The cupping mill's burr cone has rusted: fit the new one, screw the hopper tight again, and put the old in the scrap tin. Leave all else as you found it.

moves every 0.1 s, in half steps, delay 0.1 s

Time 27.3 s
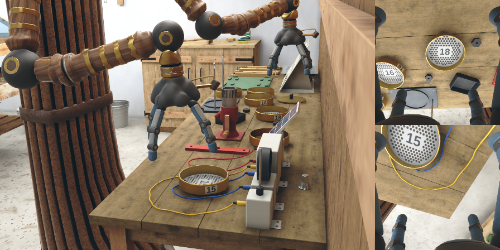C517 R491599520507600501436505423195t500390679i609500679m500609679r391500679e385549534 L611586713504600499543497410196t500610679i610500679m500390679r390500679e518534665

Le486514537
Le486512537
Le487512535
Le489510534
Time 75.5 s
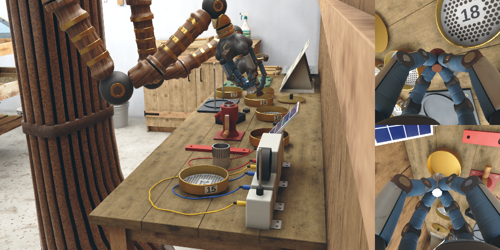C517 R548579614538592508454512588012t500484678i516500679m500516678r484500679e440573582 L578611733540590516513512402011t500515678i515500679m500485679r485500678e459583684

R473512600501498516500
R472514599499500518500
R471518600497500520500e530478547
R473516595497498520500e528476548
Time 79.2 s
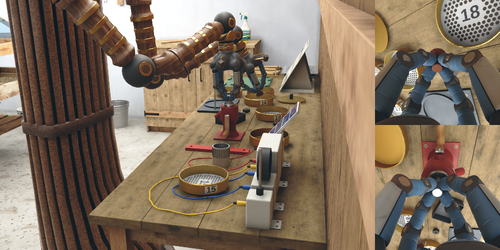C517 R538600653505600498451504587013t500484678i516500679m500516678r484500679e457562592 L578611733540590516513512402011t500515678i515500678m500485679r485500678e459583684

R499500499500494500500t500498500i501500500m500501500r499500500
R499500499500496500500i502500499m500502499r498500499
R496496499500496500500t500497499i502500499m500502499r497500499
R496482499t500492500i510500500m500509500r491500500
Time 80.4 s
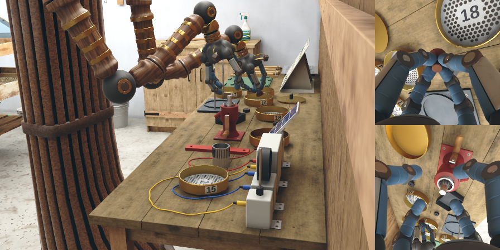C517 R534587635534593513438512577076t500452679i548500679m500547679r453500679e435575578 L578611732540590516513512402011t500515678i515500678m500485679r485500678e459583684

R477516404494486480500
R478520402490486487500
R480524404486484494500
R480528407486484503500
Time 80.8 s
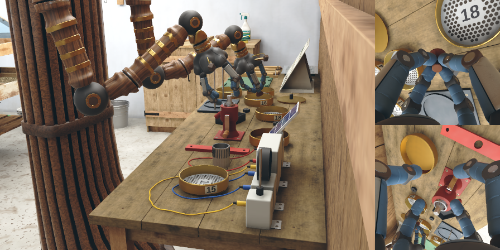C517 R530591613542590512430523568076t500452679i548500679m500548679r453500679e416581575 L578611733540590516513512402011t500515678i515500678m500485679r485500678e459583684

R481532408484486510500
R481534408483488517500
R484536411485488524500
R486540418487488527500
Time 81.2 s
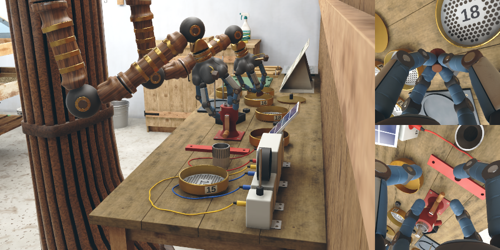C517 R527598595532594506422523558076t500452679i548500679m500548679r453500679e414582573 L578611732540590516513512402011t500515678i515500678m500485679r485500678e459583684

R487542425489488528500
R489550441492488531500 Lt501479487m502530480
R493554459493490530500
R497546477494494523500 Lt501480487
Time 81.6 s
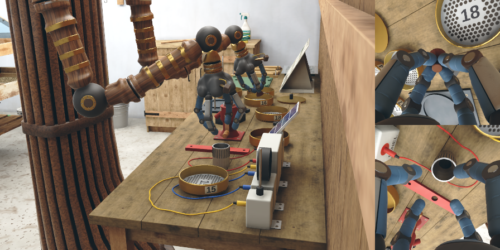C517 R524609580510600502413508549076t500452679i548500679m500548679r453500679e420580569 L578611732540590516513512402011t500515678i515500678m500485679r485500678e459583684

R497530492497496514500 Lt501480487
R496514499 Lt501480487
Lt501479487
R497498500 Lt501479487
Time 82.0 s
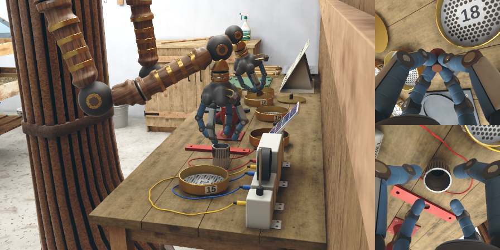C517 R523615578500600500411500546076t500452679i548500679m500548679r453500679e425579567 L578611733540590516513512402011t500515678i515500678m500485679r485500678e459583684

Lt501480487
Lt501480487
Lt501480487
R497506500i499500500m500499500r501500500 Lt501479487
R496518501t500505499i492500498m500492498r508500498 Lt501479487
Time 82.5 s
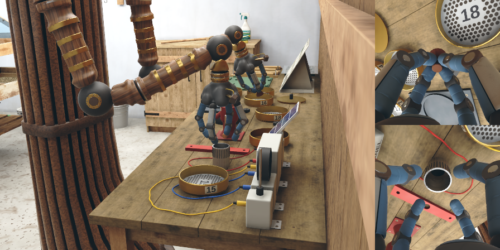C517 R524615578501600500411501546076t500452679i548500679m500548679r453500679e425579567 L578611732540590516513512402011t500515678i515500678m500485679r485500678e459583684

R496532501t500502500i498500500m500498500r502500500 Lt501480487
R497542500t500504499i494500499m500494499r506500499 Lt501480487
R497542500t500510497i486500496m500486496r514500496 Lt501480487
R497534500t500500501i501500501m500502501r498500501 Lt501479487
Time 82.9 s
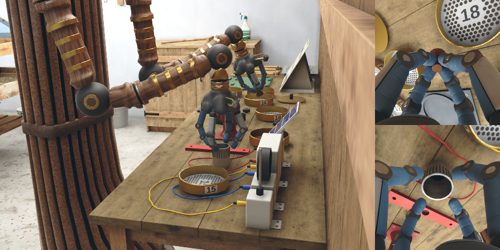C517 R523623579500600500411500547067t500456678i543500678m500542678r458500678e423579568 L578611733540590516513512402011t500515678i515500678m500485679r485500678e459583684

R497522500 Lt501479487
Rt500494502i508500502m500509502r491500502 Lt501480487
Rm500504501r496500501 Lt501480487
R499498499i502500500m500501500 Lt501480487
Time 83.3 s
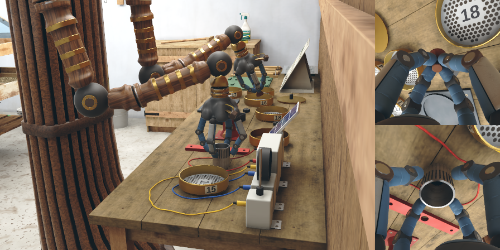C517 R523627579501600500411501546071t500455679i545500679m500546679r455500679e421580568 L578611732540590516513512402011t500515678i515500678m500485679r485500678e459583684

Lt501479487
Rt500506500i494500500m500495500r505500500 Lt501479487
Rt500511500i488500500m500489500r511500500 Lt501480487
Rt500511500m500489500r512500500 Lt501480487
Rt500505498i492500497m500492497r508500497 Lt501480487
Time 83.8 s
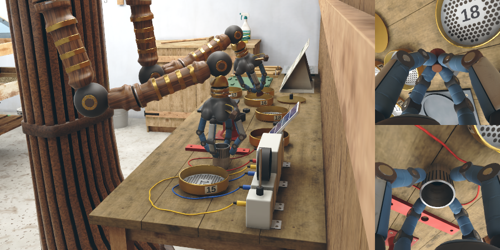C517 R523627579501600500411501546056t500463679i538500679m500538679r462500679e421580568 L578611732540590516513512402011t500515678i515500678m500485679r485500678e459583684

Rt500510495i484499493m500484493r516500493 Lt501479487
Rt500518491i474499487m500474487r526500487 Lt501479487
R497490500t500519490i473500486m500473486r527500486 Lt501480487
R497474500t500519491i473500486 Lt501480487
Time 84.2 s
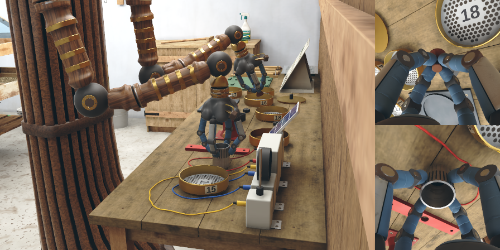C517 R523627579501600500411501547053t500464678i536500678m500536678r464500678e421580568 L578611732540590516513512402011t500515678i515500678m500485679r485500678e459583684

R497452500500498494500 Lt501480487
R496426501501496487500 Lt501479487
R497412514503492480500 Lt501479487
R500412534503488475500 Lt501480487i470502480
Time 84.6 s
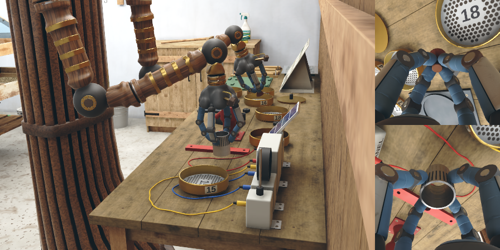C517 R524612580510599501410509544053t500464678i536500678m501536677r464500678e420580569 L578611732540590516513512402011t500515678i515500678m500485679r485500678e459583684

R504420552501486473500 Lt501480487
R507432566503484472500 Lt501480487
R510440575504482473500 Lt501479487
R510442578503482475500 Lt501479487
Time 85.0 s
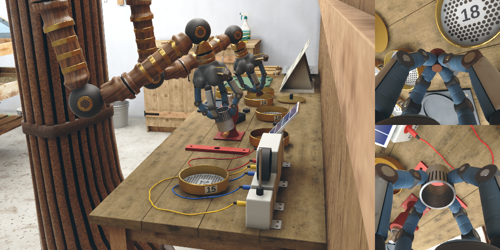C517 R526596595531595505409527533053t500464678i536500678m501536677r464500678e416581572 L578611733540590516513512402011t500515678i515500679m500485679r485500678e459583684

R512442579501482479500 Lt501480487
R512444582500480483500 Lt501480487
R513448581500478489500 Lt501480487
R513450583500478494500 Lt501479487
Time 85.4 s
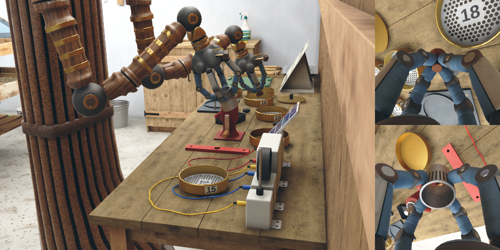C517 R529586611541591510410538521053t500464678i536500678m501536677r464500678e419581573 L578611733540590516513512402011t500515678i515500679m500485679r485500678e459583684

R516454586496478501500 Lt501479487
R517462590493478507500e595466512 Lt501480487
R517472590492478514500 Lt501480487
R516480589490478521500 Lt501480487
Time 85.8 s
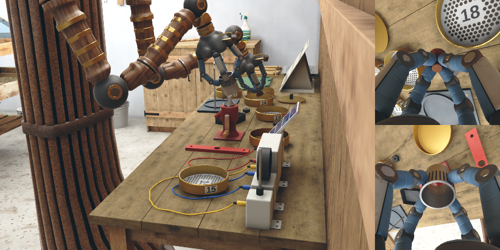C517 R534576633534593512406534501053t500464678i536500678m501536677r464500678e442572575 L578611732540590517513512402011t500515678i515500679m500485679r485500678e459584684

R514488579489482523500e608438511 Lt501479487
R512496562490484521500e602432488 Lt501479487
R509504545492488520500e592432481 Lt501480487
R509514537492488523500e576436494 Lt501480487
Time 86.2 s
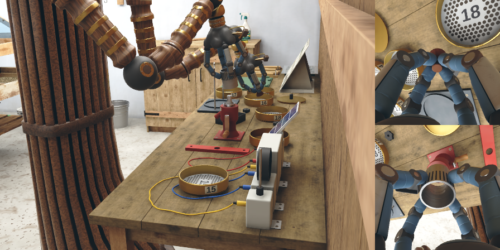C517 R537576649517598506402518487053t500464678i536500678m501536677r464500678e464558576 L578611733540590516513512402011t500515678i515500679m500485679r485500678e459583684

R507526533492488525500e562442511 Lt501480487
R504526521493492521500e544458513 Lt501479487
R500522506496496513500e524476504 Lt501479487
R497512497497498506500e511488497 Lt501480487
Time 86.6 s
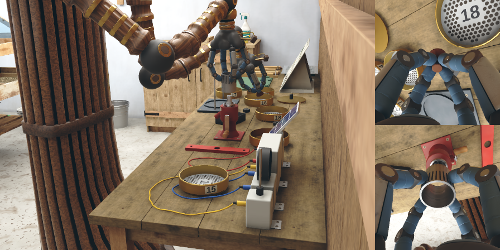C517 R538582654501600500402501480053t500464678i536500678m501536677r464500678e474548578 L578611733540590516513512402011t500515678i515500679m500485679r485500678e459584684

R496504496 Lt501480487
Lt501480487
Lt501479487
Lt501479487r527500481
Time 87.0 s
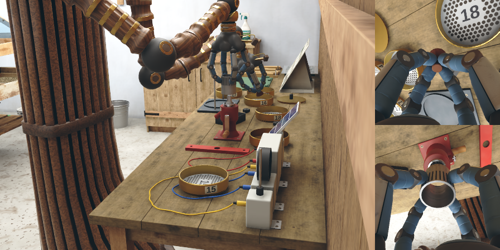C517 R537583653500600500402500479053t500464678i536500678m501536677r464500678e475548578 L578611732540590516513512402011t500515678i515500679m500485679r485500678e459584684

R500506500i473501486m499474487r526499487 Lt501480487
R500516500e503496492 Lt501480487m503530480
R499528499e506494483 Lt501480487
R499536499e501498487 Lt501479487
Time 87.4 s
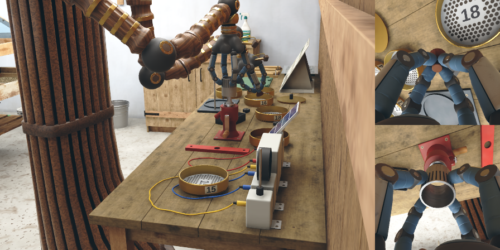C517 R538586653500600500402500479053t500464678i536500678m500536677r464499678e475548577 L578611733540590516513512402011t500515678i515500679m500485679r485500678e459584684

R497532500 Lt501479487
R497524500 Lt501480487i470503479
R497516500 Lt501480487
R496512499501502499500 Lt501479487
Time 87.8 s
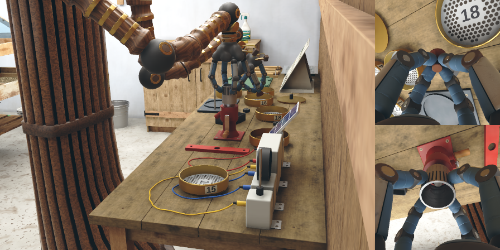C517 R538593654500600500402500479053t500464678i536500677m500536677r464499678e474549575 L578611733540590516513512402011t500515678i515500678m500485679r485500678e459584684

R496508499501536499500 Lt502479487
R496506499500578500500 Lt502479487
R499502499500598500500 Lt502479487
R499502501500604500500 Lt502479487
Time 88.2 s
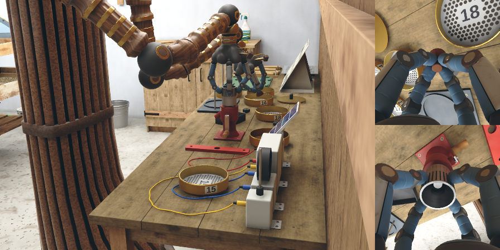C517 R538594653501600500402501518053t500465677i536501677m500537677r464500678e472551577 L578611732540590516513512402011t500515678i515500678m500485679r485500678e459584684

R499500501500604500500 Lt502479487
R499500501500604500500 Lt502479487
R499500501500604500500 Lt502479487
R499500501501604499500 Lt502479487
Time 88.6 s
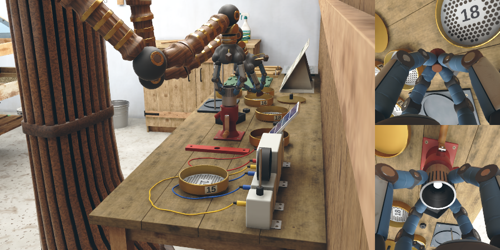C517 R538594653500600500454500589053t500465678i536500677m501537677r464500677e466556585 L578611732540590516513512402011t500515678i515500678m500485679r485500678e459584684

R499500501501604499500 Lt502479487
R499500501501604499500 Lt502479487
R499500501501602501500 Lt502479487
R500500500501602501500 Lt502479487m502529480
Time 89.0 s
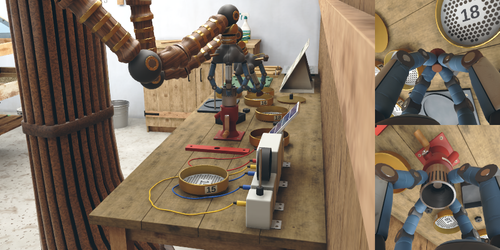C517 R538594653500600500522500598053t500465678i536500677m501537677r464500677e463558589 L578611732540590516513512402011t500515678i515500678m500485679r485500678e459584684

R499500501501600499500 Lt502479487
R499500501500596497500m497474488r525497488e493502510 Lt502479487i470502479
R500500500501594499500e503498500 Lt502479487
R500500500501594499500e503498500 Lt502479487
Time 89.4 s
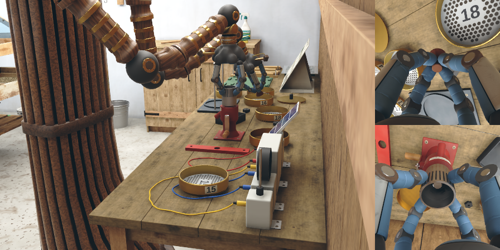C517 R538594653500600500588500548053t500464678i536500677m500536677r464499677e460559593 L578611733540590516513512402011t500515678i515500678m500485679r485500678e459583684

R500500500501596499500e501500501 Lt502479487
R500500500501594499500e501500501 Lt502479487
R500500500501594499500e501500499 Lt502479487
R500500500501594499500e501498499 Lt502479487
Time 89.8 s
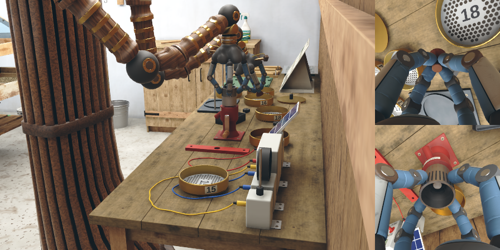C517 R538594653500600500599500486053t500464678i536500677m500536677r464499678e460559594 L578611733540590516513512402011t500515678i515500678m500485679r485500678e459584684

R500500500501594499500i474501487m500474488r526500487e500500500 Lt502479487
R500500500500594497500e500500500 Lt502479487
R500500500500594497500e500500500 Lt502479487
R500500500501594499500e500500500 Lt502479487
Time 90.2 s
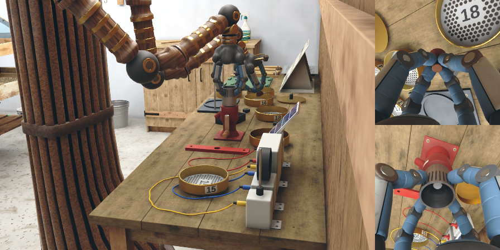C517 R538594653500600500565500424053t500464678i536500677m500536677r464499678e460559594 L578611733540590516513512402011t500515678i515500678m500485679r485500678e459584684

R500500500501594499500e500500500 Lt502479487
R499500499500570497500 Lt502479487
R499500499500530497500 Lt502479487
Lt502479487
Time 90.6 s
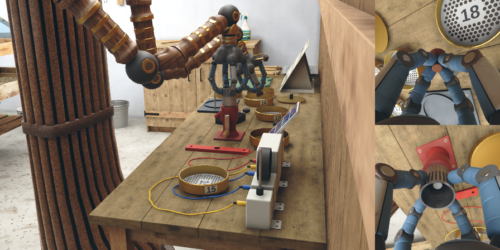C517 R538594653500600500512500401053t500464678i536500677m500536677r464499677e459560594 L578611732540590516513512402011t500515678i515500678m500485679r485500678e459584684

Lt502479487
Rt500518492i475500488m500475488r525499488 Lt502479487
R500502500500502500500t500509496i488500495m500488495r513500495 Lt502479487
Rt500499500i499500500m500500501r501500500e507494496 Lt502479487
Ri501500500m500501500r499500500 Lt502479487
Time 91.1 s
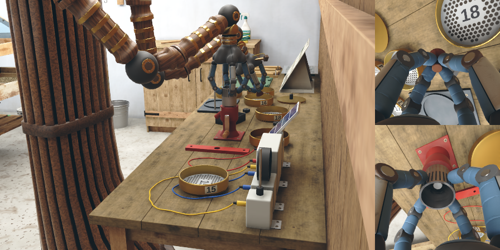C517 R538594653500600500510500401054t500464678i536500677m500537678r463500678e460560594 L578611732541590516513512402011t500515678i515500678m500485679r485500678e459583684

R499502499499498499500t500498500i502500500m500501500r499500500 Lt502479487
R497500500499490499500t500498500i502500500m500502500r499500500 Lt502479487
R497498500500480500500t500497500i503500500m500503500r498500500 Lt502479487
R497496500501458499500t500495500i505500500m500506500r495501500 Lt502479487
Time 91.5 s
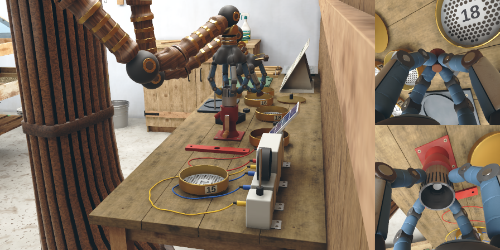C517 R538595653500600500518500402060t500461678i539500678m500540678r460499678e460559593 L578611733540590516513512402011t500515678i515500678m500485679r485500678e459583684

R496496499501430499500t500495501i506500501r494501500 Lt502479487
R497496497500410500500t500496501m500503501r496501500 Lt502479487
R499496499500400500500 Lt502479487
R497498500500398500500m500501501e525484472 Lt502479487
